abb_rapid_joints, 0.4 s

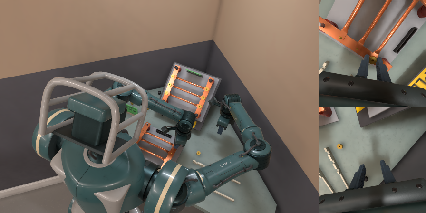R joints 93 40 -108 76 -83 74 -55, 550 -263 122, 0 1 -100, 100 0 0, 38. L joints 84 -11 -107 70 91 -83 -166, 396 -96 69, -6 16 -99, 92 39 0, 19. Torso joints 484. Base. Camera -228 -315 1178, 56 28 -78, 47 -88 2
T_ROB_R: MoveAbsJ [93.0,40.1,-108.1,76.0,-83.4,74.5,-55.1], vmax, fine, tool0;
T_ROB_R: g_MoveTo 37.5;
T_ROB_L: MoveAbsJ [83.7,-10.6,-106.7,70.2,91.5,-82.8,-165.9], vmax, fine, tool0;
T_ROB_L: g_MoveTo 18.9;
Set_torso [483.8];
Set_base [0.0,0.0,0.0];

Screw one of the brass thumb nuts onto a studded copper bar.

T_ROB_L: MoveAbsJ [83.7,-10.6,-106.7,70.2,91.4,-82.8,-165.8], vmax, fine, tool0;
T_ROB_L: g_MoveTo 33.9;
Set_base [-0.1,0.0,0.0];
